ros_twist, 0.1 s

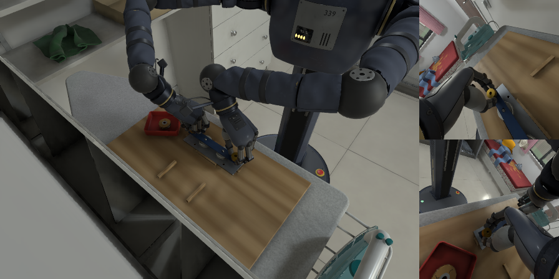R 445 -218 935, 0 -1 -100, -41 91 0, 21, tips 15 29 125, 24 64 125, 6 65 125, -10 40 65, -21 39 59. L 474 -57 935, 0 0 -100, -36 -93 0, 21, tips 16 -28 124, 24 -64 126, 6 -64 125, -10 -40 66, -21 -39 59. Base. Camera 859 129 1536, -52 -36 -78, -52 85 -5

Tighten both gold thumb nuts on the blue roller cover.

right_twist: {linear: {x: 0.003, y: 0.000, z: -0.004}, angular: {x: -0.02, y: 0.03, z: -1.91}}
right_gripper: {position: 0.004}
right_thumb: {thumb_x: 0.008, thumb_y: 0.031, thumb_z: -0.012}
right_index: {index_x: 0.000, index_y: -0.016, index_z: 0.000}
right_middle: {middle_x: 0.003, middle_y: -0.014, middle_z: -0.003}
right_ring: {ring_x: 0.000, ring_y: 0.000, ring_z: 0.000}
right_little: {little_x: 0.000, little_y: 0.000, little_z: 0.000}
left_twist: {linear: {x: 0.000, y: 0.000, z: 0.000}, angular: {x: 0.03, y: -0.03, z: -1.89}}
left_gripper: {position: 0.004}
left_thumb: {thumb_x: 0.003, thumb_y: -0.051, thumb_z: -0.017}
left_index: {index_x: -0.007, index_y: 0.027, index_z: -0.011}
left_middle: {middle_x: 0.000, middle_y: 0.021, middle_z: -0.003}
left_ring: {ring_x: 0.001, ring_y: 0.001, ring_z: -0.015}
left_little: {little_x: 0.003, little_y: -0.010, little_z: -0.015}
cmd_vel: {linear: {x: 0.000, y: 0.000}, angular: {z: 0.00}}
